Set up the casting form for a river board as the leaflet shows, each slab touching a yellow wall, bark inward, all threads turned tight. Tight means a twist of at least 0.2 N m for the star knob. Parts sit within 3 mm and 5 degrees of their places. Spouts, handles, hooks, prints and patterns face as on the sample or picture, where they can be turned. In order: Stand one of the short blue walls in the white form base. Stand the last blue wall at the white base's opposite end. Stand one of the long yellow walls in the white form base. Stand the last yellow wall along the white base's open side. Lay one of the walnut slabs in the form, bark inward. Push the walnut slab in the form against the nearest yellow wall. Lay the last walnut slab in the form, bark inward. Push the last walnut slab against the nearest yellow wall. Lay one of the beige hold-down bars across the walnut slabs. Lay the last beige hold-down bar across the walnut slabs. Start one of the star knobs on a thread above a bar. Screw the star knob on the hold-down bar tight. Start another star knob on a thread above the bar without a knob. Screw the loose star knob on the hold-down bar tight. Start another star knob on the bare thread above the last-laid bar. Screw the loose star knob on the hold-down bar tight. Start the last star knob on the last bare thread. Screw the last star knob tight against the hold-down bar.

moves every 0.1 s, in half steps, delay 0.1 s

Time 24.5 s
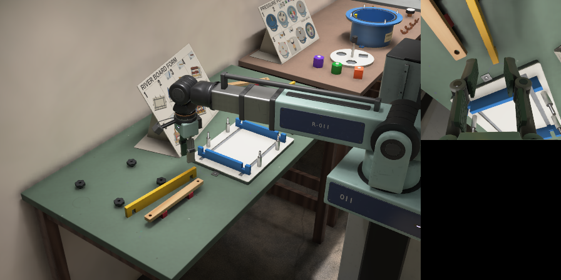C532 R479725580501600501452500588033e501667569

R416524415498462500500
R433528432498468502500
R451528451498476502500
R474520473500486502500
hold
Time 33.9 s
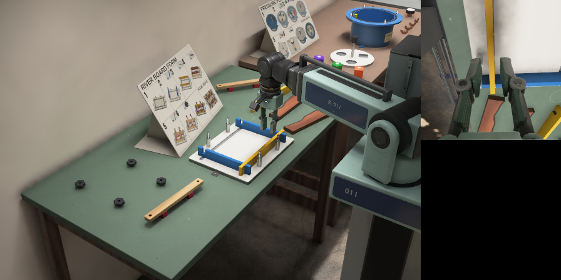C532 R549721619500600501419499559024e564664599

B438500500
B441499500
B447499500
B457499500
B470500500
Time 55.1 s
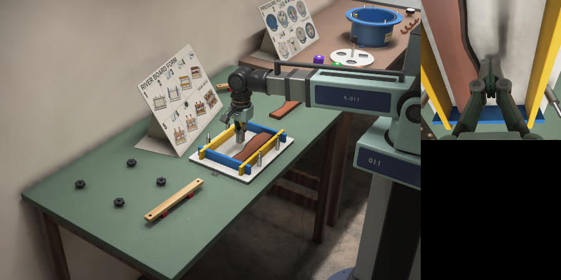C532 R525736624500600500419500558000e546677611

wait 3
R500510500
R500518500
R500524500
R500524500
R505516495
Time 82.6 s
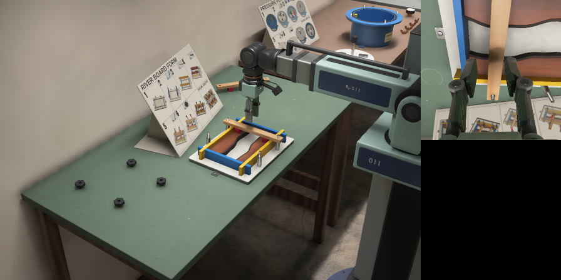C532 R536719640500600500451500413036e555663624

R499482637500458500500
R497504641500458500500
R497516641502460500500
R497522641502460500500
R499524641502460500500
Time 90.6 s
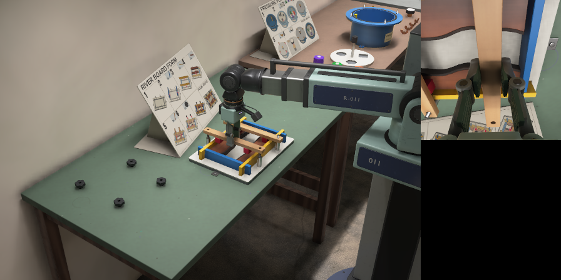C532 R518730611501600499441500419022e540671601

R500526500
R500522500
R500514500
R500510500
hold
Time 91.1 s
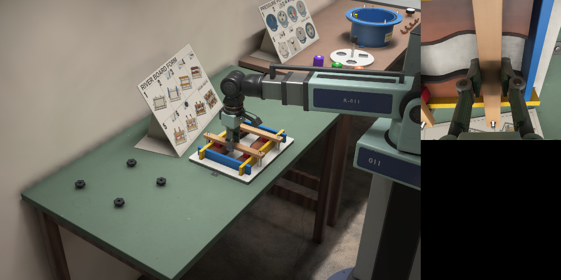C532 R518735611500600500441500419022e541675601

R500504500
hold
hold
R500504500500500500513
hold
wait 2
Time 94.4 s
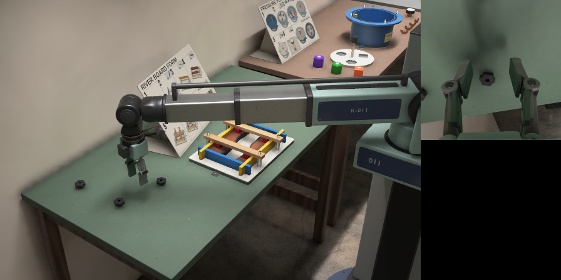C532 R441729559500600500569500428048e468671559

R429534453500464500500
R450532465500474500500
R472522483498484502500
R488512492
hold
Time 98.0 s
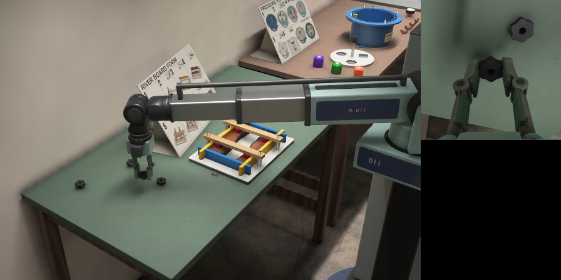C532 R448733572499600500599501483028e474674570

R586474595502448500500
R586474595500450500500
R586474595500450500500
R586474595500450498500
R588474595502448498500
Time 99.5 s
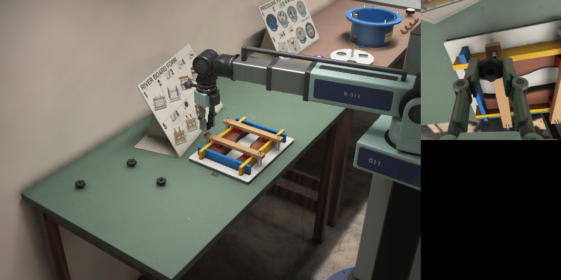C532 R497722625500600500569500572028e519665615

hold
R500500500
hold
R500504500
R500512500
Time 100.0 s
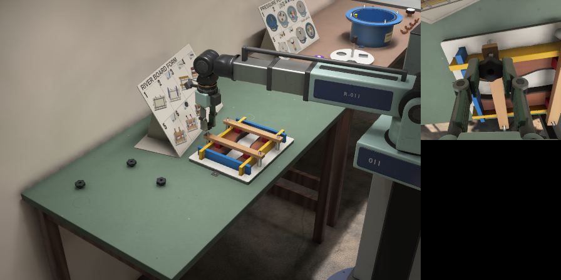C532 R497723626500600500568500573028e520665615

R500518500
R500520500
R500518500
R500516500
R500514500
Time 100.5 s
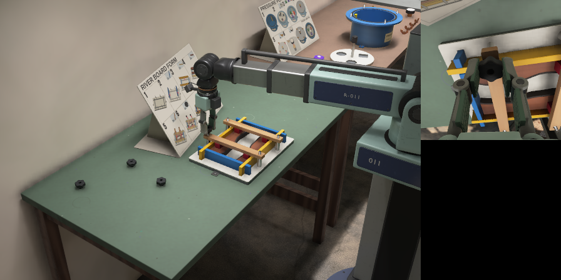C532 R497726626500600500568500573028e520668615

R500512500
R500510500
hold
hold
R500504500500542500500
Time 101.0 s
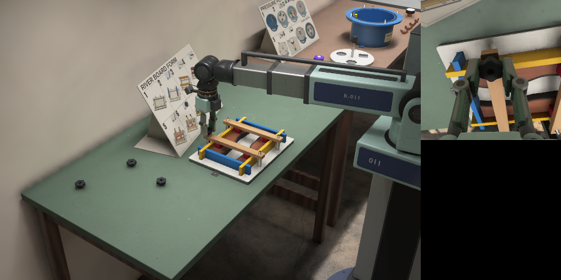C532 R497728626499600500568500573028e519670615

R500504500500586500500
R500502500500620500500
R500502500500632500500
R500504500500634500500
R500504500500636500500
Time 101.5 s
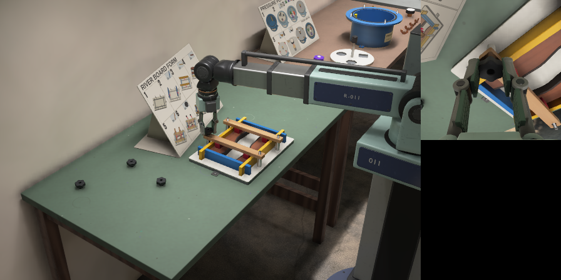C532 R497728626499600500599501517028e520670615

R500502500500636498500
R500502500500636498500
R500502500500636500500
R500502500500636500500
R500502500500636500500
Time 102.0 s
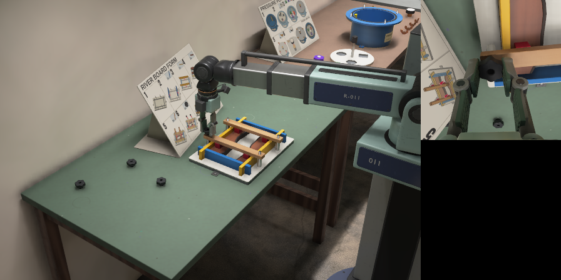C532 R497728626500600501570501429028e519670615

R500502500500636500500
R500502500500636500500
R500502500500636500500
R500502500500636500500
R500502500500636500500
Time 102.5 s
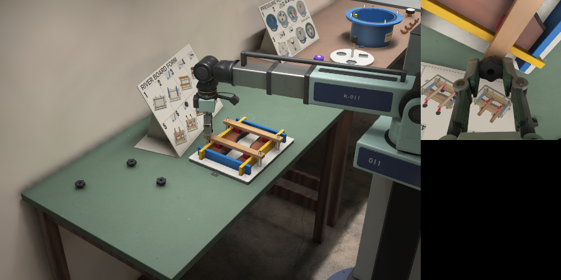C532 R497728626500600501481501402028e519670615

R500502500500636500500
R500502500500636500500
R500504500500636500500
R500504500500636500500
R500502500500636500500
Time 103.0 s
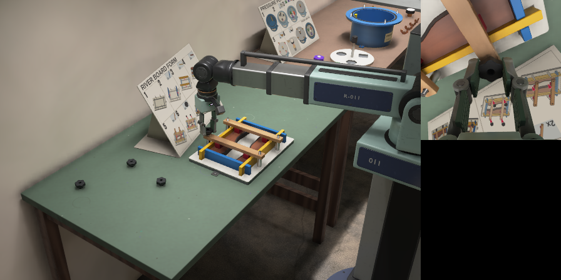C532 R497728626501600500409501460028e519670615

R500502500500636500500
R500502500500636500500
R500502500500636500500
R500502500500636500500
R500502500500636500500
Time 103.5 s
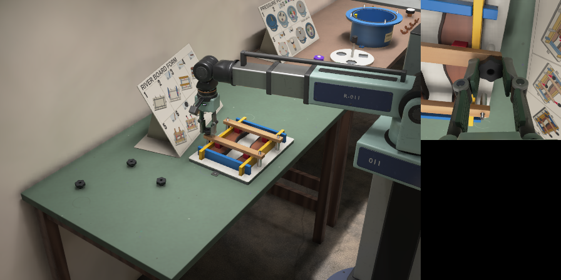C532 R497728626500600500415501552028e519670615

R500502500500636500500
R500502500500636500500
R500502500500636500500
R500502500500630500500
R500502500502594500500
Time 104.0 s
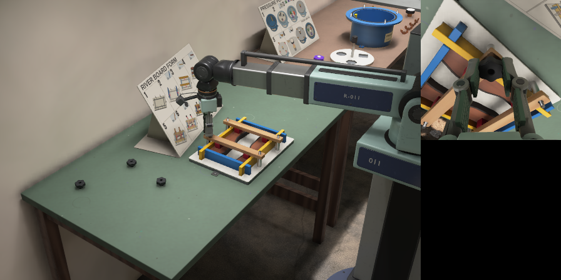C532 R497728626500600499494501600028e519670615

R500502500502552500500
hold
hold
hold
hold
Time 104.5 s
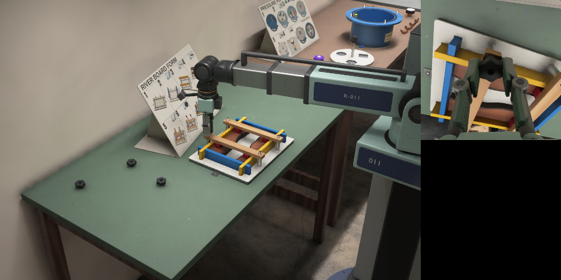C532 R497728626500600500525500597028e519670615

R500502500500502500514
hold
hold
R500502498
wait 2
R500500500500476500500
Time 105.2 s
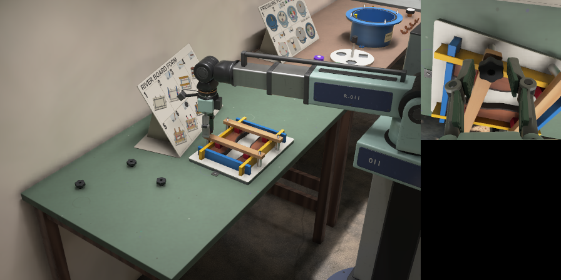C532 R497728626500600500526501596042e519670615

R500500500500432500500
R500500500500392500500
R500500500500370500500
R500500500500362500500
R500500500500360500500
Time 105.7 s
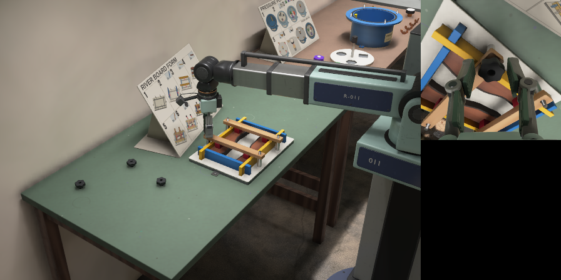C532 R497728626500600500478500598042e519670615

R500500500500360500500
R500500500500360500500
R500500500500360500500
R500500500500360500500
R500498500500360500500
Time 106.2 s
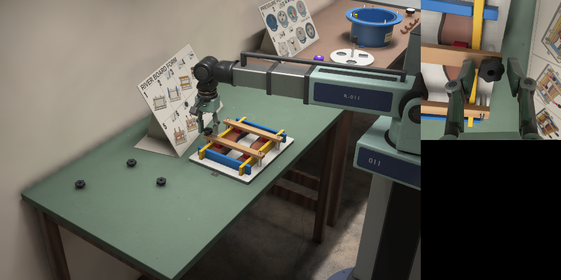C532 R497728626500600500406500534042e519670615

R500498500500360500500
R500500500500360500500
R500500500500360500500
R500500500500360500500
R500500500500360500500
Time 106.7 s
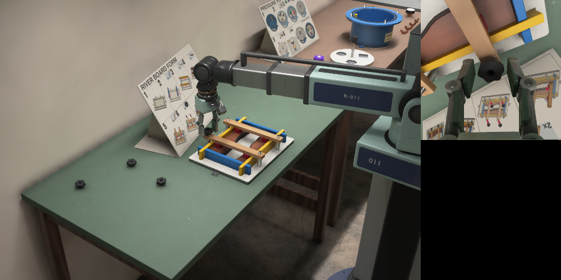C532 R497728626500600500421500439042e519670615

R500500500500360500500
R500500500500358500500
R500500500500358500500
R500500500500358500500
R500500500500360500500
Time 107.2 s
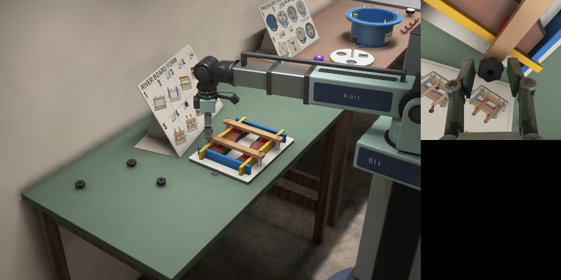C532 R497728626500600500510500401042e519670615

R500500500500360500500
R500500500500360500500
R500498500500360500500
R500498500500360500500
R500500500500360500500
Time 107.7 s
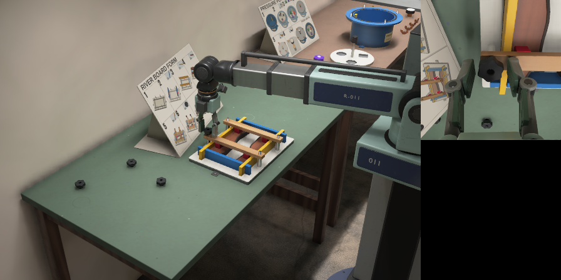C532 R497728626500600500589500455042e519670615

R500500500500384500500
R500500500500426500500
hold
hold
R500500500500498500460
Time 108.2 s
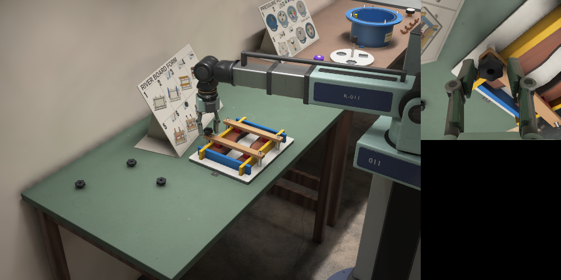C532 R497728626500600500597500525042e519670615

R500500500500500500460
R500500500500500500460
hold
R500500500500500500471
hold
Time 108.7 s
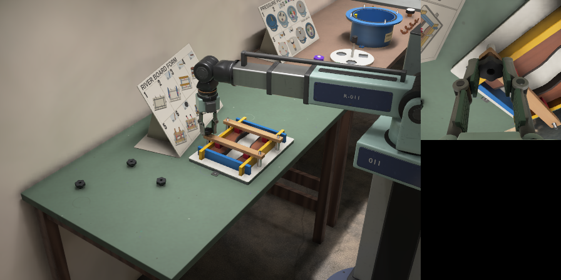C532 R497728626500600500597500526028e519670615

R500500500500524500500
R500500500500568500500
R500500500500608500500
R500500500500630500500
R500500500500638500500
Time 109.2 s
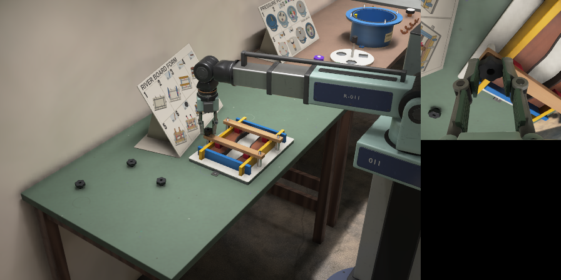C532 R497728626500600500600500497028e519670615

R500500500500640500500
R500500500500640500500
R500500500500640500500
R500500500500640500500
R500500500500642500500
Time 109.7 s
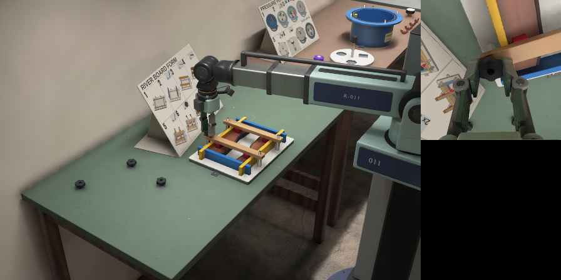C532 R497728626500600500552500414028e519670615

R500500500500642500500
R500500500500640500500
R500500500500640500500
R500500500500640500500
R500500500500642500500
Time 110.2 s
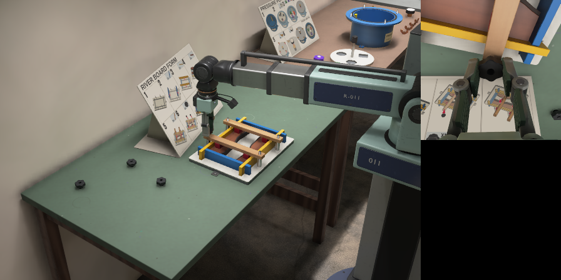C532 R497728626500600500455500411028e519670615

R500500500500642500500
R500500498500642500500
R500500498500640500500
R500500498500640500500
R500500498500640500500
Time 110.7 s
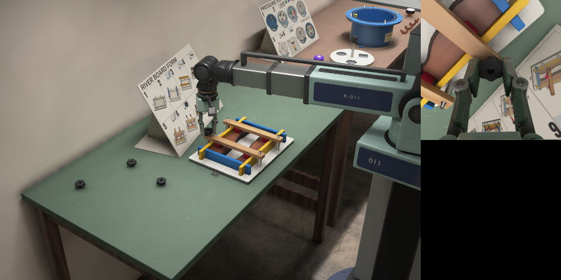C532 R497728626500600500400500491028e519670615

R500500498500640500500
R500500498500642500500
R500500498500642500500
R500500498500642500500
R500500498500640500500
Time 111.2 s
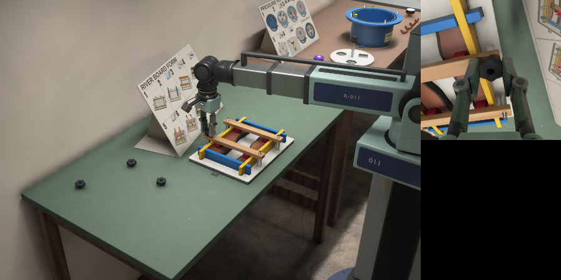C532 R497728626500600500439500579028e519670615

R500500498500640500500
R500500498500616500500
R500500500500574500500
hold
hold
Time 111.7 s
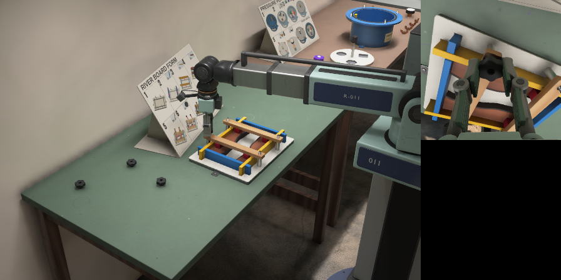C532 R497728626500600500522500597028e519670615

hold
hold
R500500500500500500514
hold
hold
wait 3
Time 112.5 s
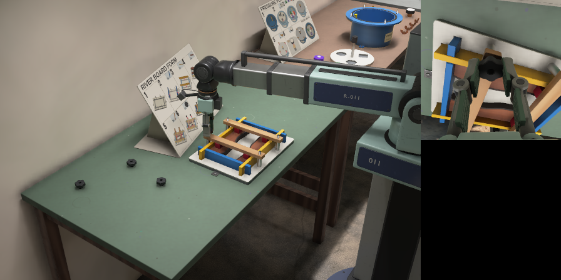C532 R497728626500600500527500596028e519670615

R500498500
hold
R498500500500492500500
R500500500500456500500
R500500500500412500500
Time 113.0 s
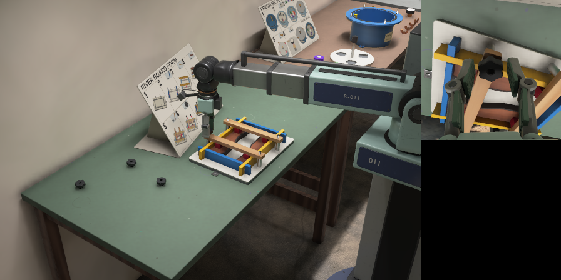C532 R497728626500600500526500597042e519670615

R500500500500380500500
R500500500500366500500
R500500500500362500500
R500500500500360500500
R500500500500360500500
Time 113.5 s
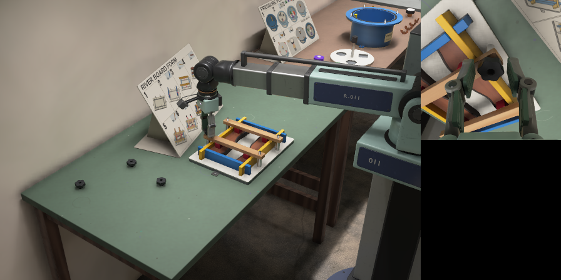C532 R497728626500600500451500587042e519670615

R500500500500358500500
R500500500500358500500
R500500500500360500500
R500500500500360500500
R500500500500360500500
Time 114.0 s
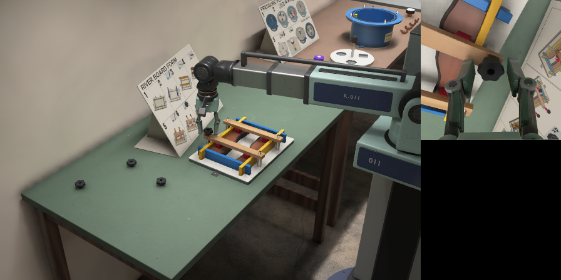C532 R497728626500600500400500505042e519670615

R500500500500360500500
R500500500500360500500
R500500500500360500500
R500500500500360500500
R500500500500360500500
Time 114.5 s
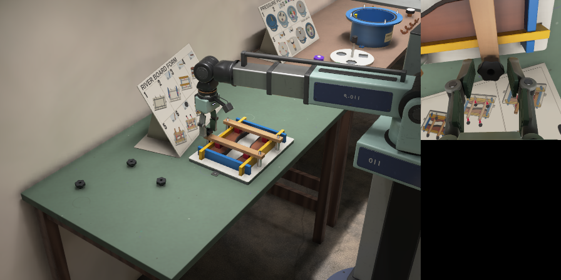C532 R497728626500600500442500419042e519670615

R500500500500360500500
R500500500500358500500
R500500500500358500500
R500500500500360500500
R500500500500360500500
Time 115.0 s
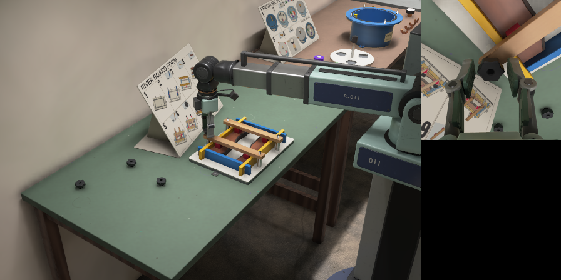C532 R497728626500600500538500408042e519670615

R500500500500360500500
R500500500500360500500
R500500500500360500500
R500500500500366502500
R500500500500404502500
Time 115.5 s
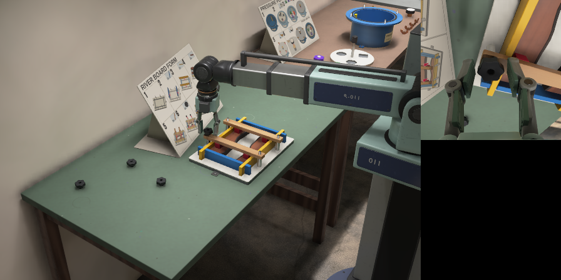C532 R497728626500600500598500483042e519670615

R500500500500448500500
hold
R500500500500494500460
R500500498500498500460
R500500498500500500460
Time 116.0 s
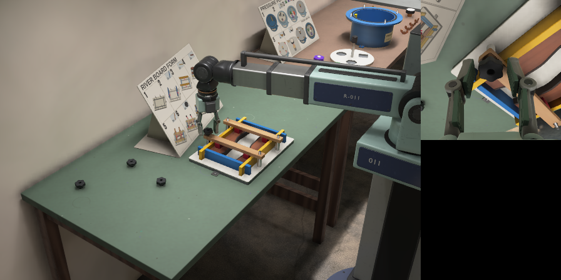C532 R497728626500600500597500525042e519670615

hold
R500500500500502500471
hold
R500500500500508500500
R500500500500544500500
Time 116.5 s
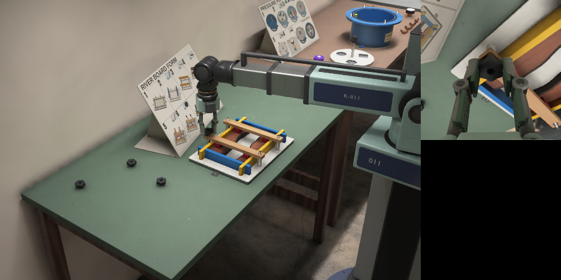C532 R497728626500600500597500525028e519670615

R500500500500586500500
R500500500500620500500
R500500500500634500500
R500500500500640500500
R500500500500640500500
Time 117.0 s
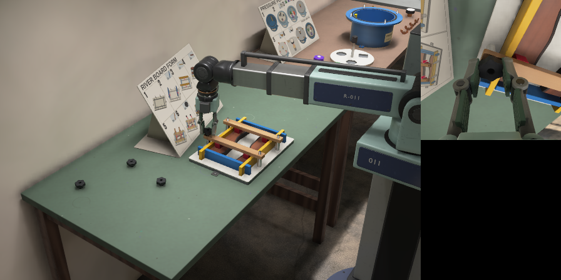C532 R497728626500600500595500468028e519670615

R500500500500640500500
R500500500500640500500
R500500500500640500500
R502500500500640500500
R502500500500640500500
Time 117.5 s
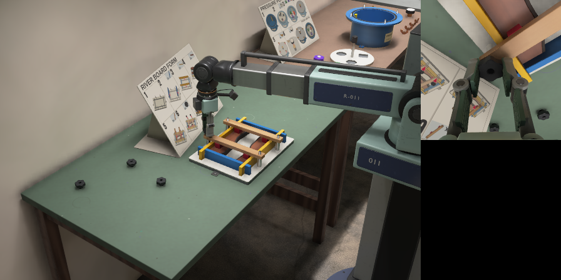C532 R497728626500600500524500403028e519670615

R502500500500642500500
R502500500500642500500
R502500500500640500500
R502500498500640500500
R502500498500640500500
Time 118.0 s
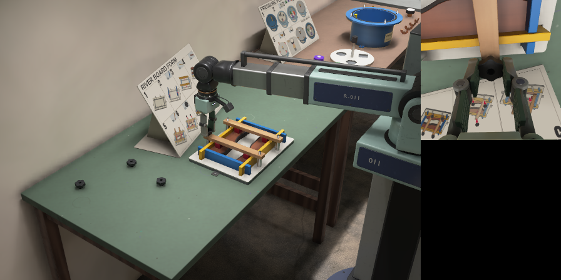C532 R497728626500600500430500428028e519670615

R502500498500640500500
R500500498500640500500
R500500498500640500500
R500500498500640500500
R500500498500640500500
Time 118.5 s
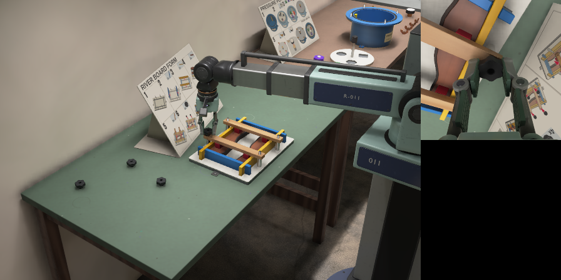C532 R497728626500600500402500520028e519670615

R500500498500640500500
R500500498500642500500
R500500498500642500500
R500500498500640500500
R500500498500632500500
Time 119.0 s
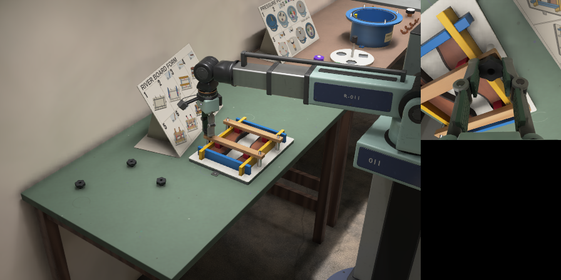C532 R497728626500600500465500594028e519670615

R500500498500596500500
hold
hold
hold
hold
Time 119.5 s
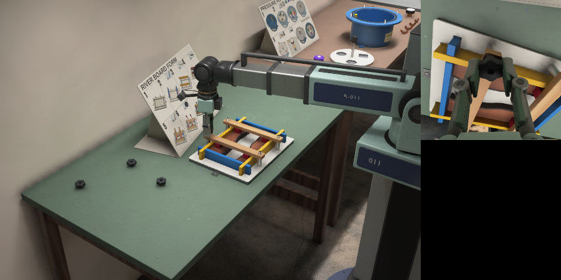C532 R497728626500600500526500597028e519670615

hold
R498500500500500500514
hold
hold
hold
hold
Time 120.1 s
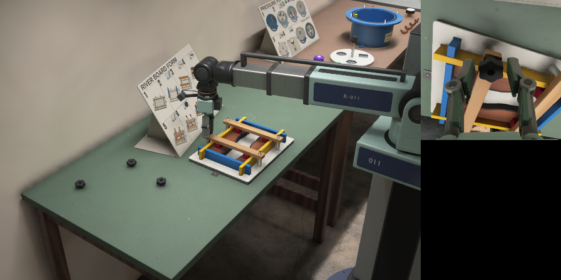C532 R497729626500600500527500596042e519671615

hold
R500500500500476500500
R502500500500432500500
R502500500500392500500
R500500500500370500500
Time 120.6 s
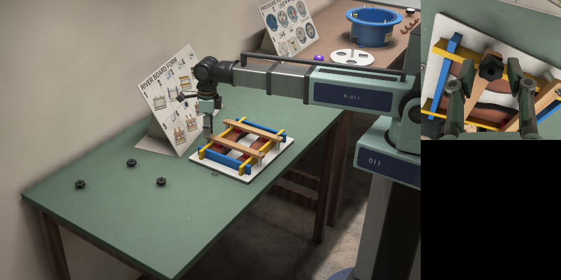C532 R497728626500600500506500600042e519670615

R500500500500362500500
R500500500500360500500
R500500500500360500500
R500500500500360500500
R500500500500360500500
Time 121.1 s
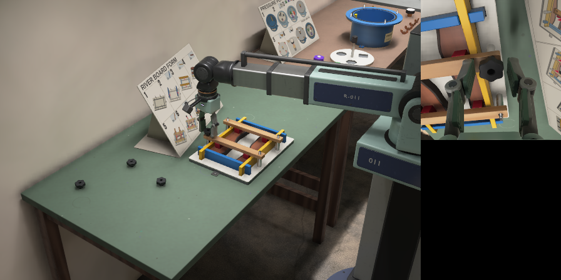C532 R497728626500600500420500560042e519670615

R500500500500360500500
R500500500500360500500
R500500500500360500500
R500500500500360498500
R500500500500360498500
